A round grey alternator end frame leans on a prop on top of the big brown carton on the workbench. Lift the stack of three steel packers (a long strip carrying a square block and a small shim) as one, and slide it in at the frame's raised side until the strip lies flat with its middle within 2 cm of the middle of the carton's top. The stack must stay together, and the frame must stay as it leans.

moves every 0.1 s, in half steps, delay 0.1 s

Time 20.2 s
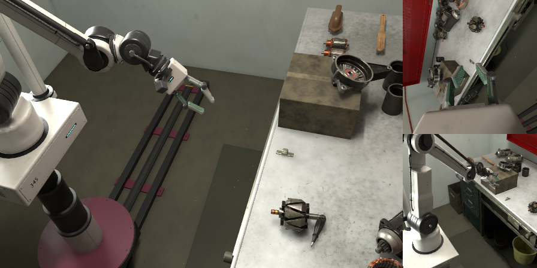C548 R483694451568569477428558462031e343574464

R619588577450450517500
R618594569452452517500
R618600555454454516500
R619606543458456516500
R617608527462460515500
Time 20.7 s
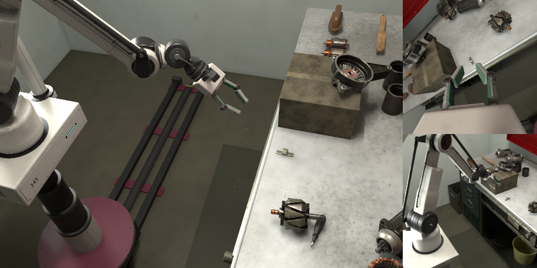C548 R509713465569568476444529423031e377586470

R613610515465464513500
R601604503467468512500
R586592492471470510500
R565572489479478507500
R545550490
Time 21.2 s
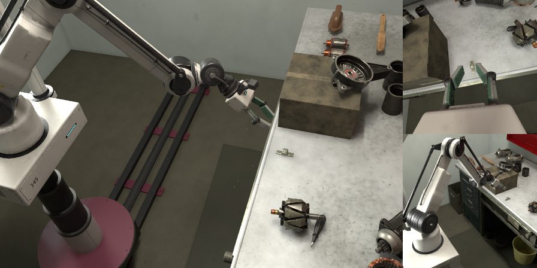C548 R532736467569568476465502406031e405609473

R527530492496494503500
hold
R504506497
hold
hold
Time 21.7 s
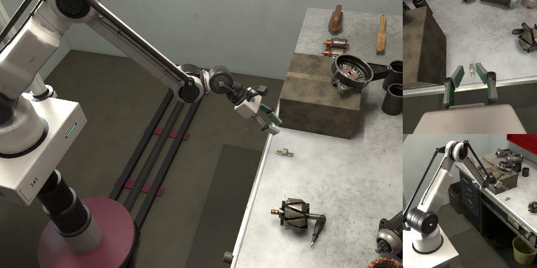C548 R535740466569569477468500405031e408613473

hold
R502508500
R504520499500502500500
R506540499
R508560499
R508576499500502500500
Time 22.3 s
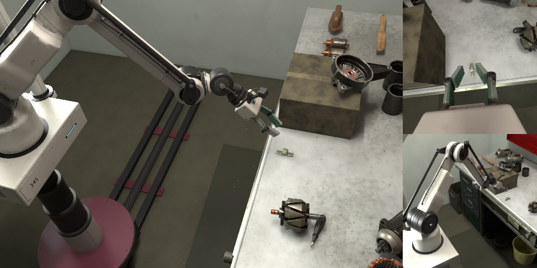C548 R536744466569569476467500406031e412617473

R510588499500504500500
R510588499
R506580499
R504568499500502500500
R502554500
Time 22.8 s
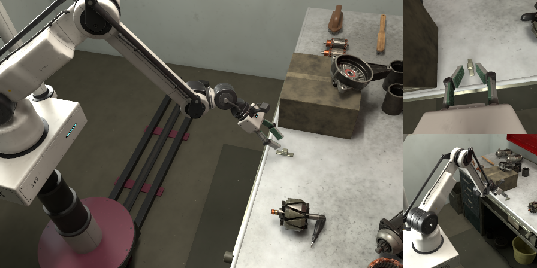C548 R537761466569568475465500406031e420630474

R502540500
R500526500
R500514500
hold
hold
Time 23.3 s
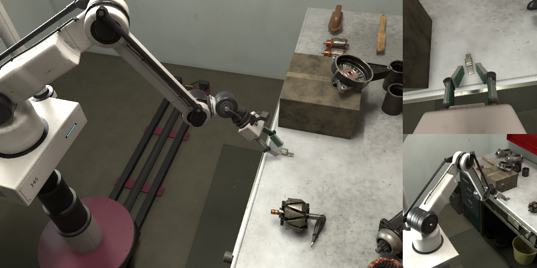C548 R538768466568568474465500406031e422635474

hold
hold
R500506500500498500500
R500510500500496500500
R500510500
hold
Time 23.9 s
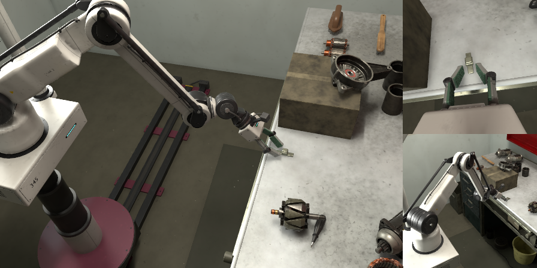C548 R538770466569568475466500406031e423636474

hold
hold
R500502500500500500469
hold
R500500500
hold
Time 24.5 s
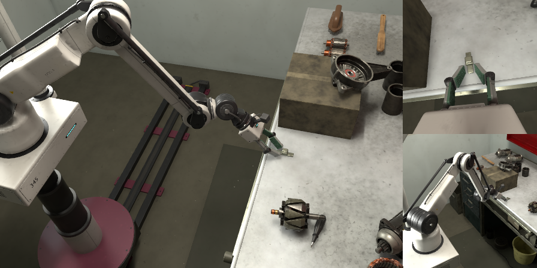C548 R538770466569568476466500406015e423636474

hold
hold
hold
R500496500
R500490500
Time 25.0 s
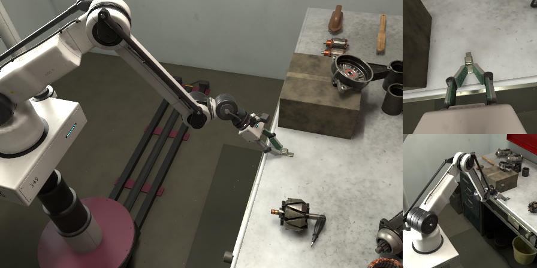C548 R538770466569568476466500406014e423636474

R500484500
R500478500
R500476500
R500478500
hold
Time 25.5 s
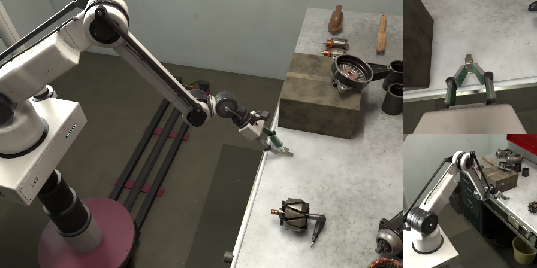C548 R538766466569568476466500406016e421632474

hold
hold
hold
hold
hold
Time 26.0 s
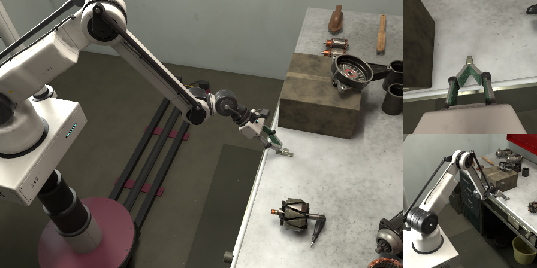C548 R538765466569568476466500406000e421632474

hold
R500500500500500500532
hold
hold
hold
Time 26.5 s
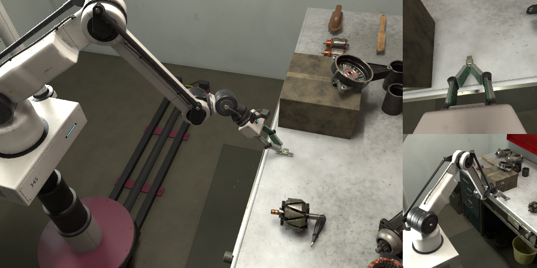C548 R538765466569568476466500406017e421632474

hold
hold
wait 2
R500514500
R502526500
R502530500
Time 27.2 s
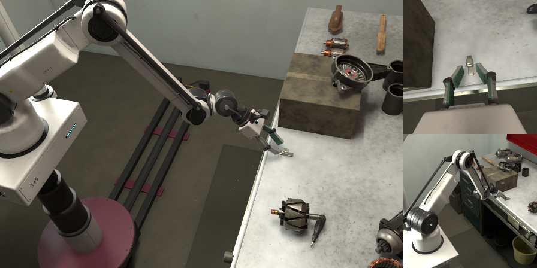C548 R538767466569568476466500406032e422633474

R502524500
R500514500
hold
hold
R500500500500500500468
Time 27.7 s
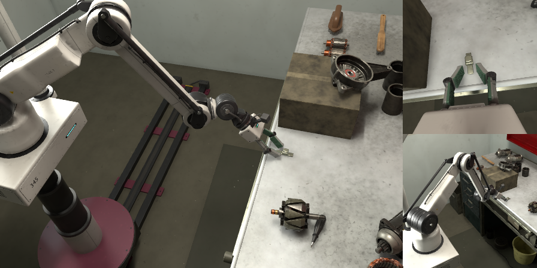C548 R538770466569568476466500406032e423636474

hold
hold
hold
hold
hold
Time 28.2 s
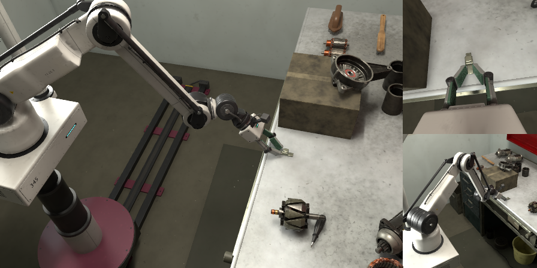C548 R538770466569568476466500406015e423636474

hold
R500498500
R500494500
R500486500
R498480500
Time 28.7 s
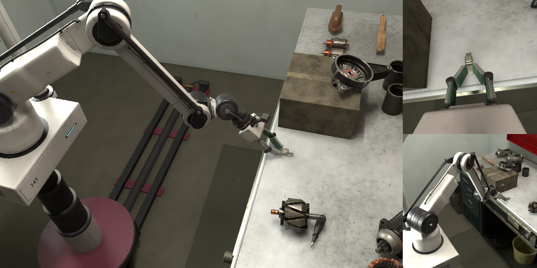C548 R538769466569568476466500406014e423635474

R498476500
R500476500
R500482500
hold
hold
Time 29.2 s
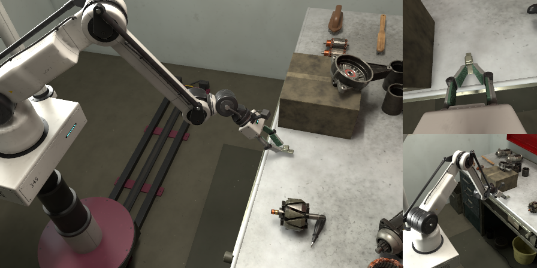C548 R538765466569568476466500406014e421632474

hold
hold
R500488500
R500474500
R500448500
R500424500
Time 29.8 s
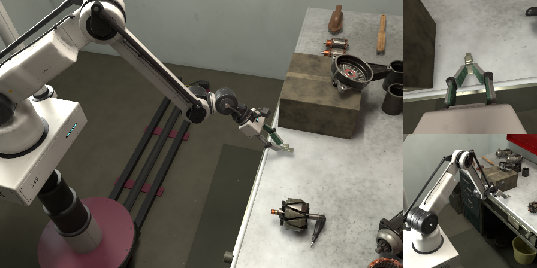C548 R538761466569568476466500406014e419629474

R500398500
R500380500
R503370504
R503368510
R512376533
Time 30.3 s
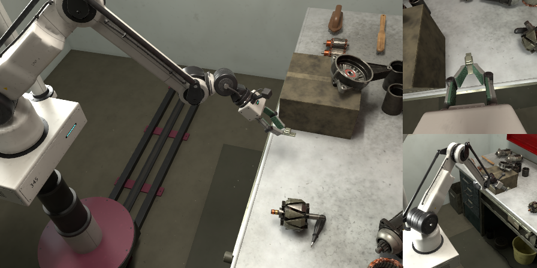C548 R538737466568569476466500406014e408613473

R520392556500498498500
R532422587
R539452608
R545478621
R545494627
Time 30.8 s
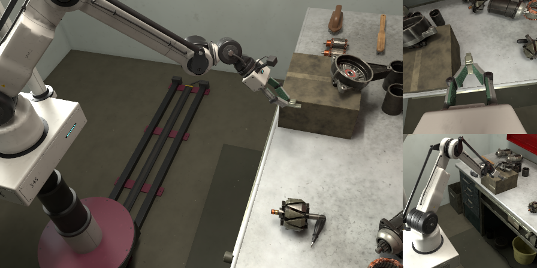C548 R544722483569569476467500406014e403608480

R546502629
R545504627
R547508625
R546514619
R544524605
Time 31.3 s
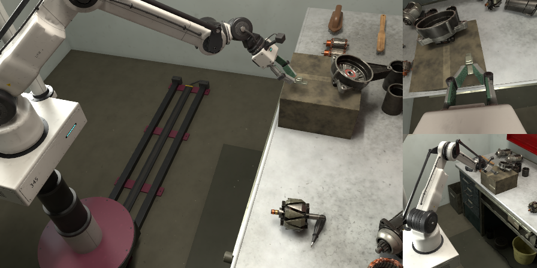C548 R554723509569569476467500406014e409618492

R542532585
R542536555
R542532531
R542526511500498500500
R543518502
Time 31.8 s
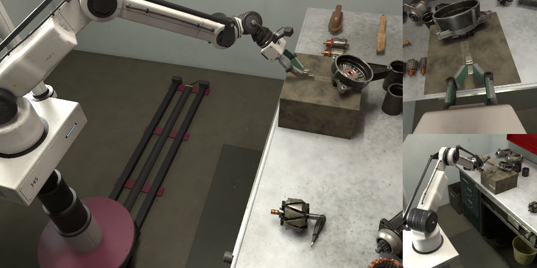C548 R563729521569568476467500406014e415631498

R542512494
R543508492
R543506488
R541504488
R537504489
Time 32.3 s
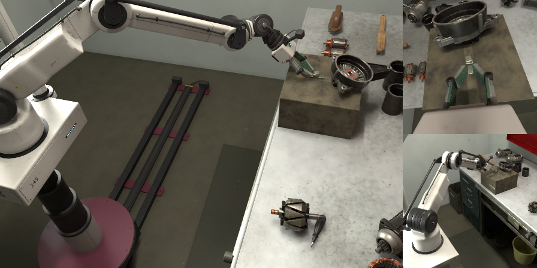C548 R572731520569569476468500405014e420640497

R529502492
R519500493
hold
hold
R500500500
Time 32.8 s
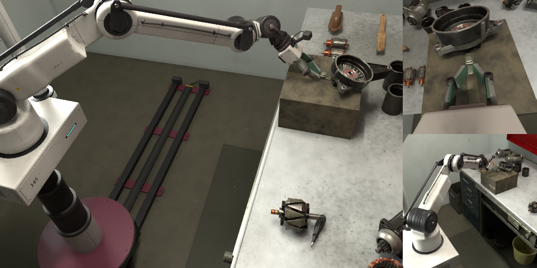C548 R576732519569568476468500405014e421644497

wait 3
R500502500
hold
R500504500
R500504500
R500504500
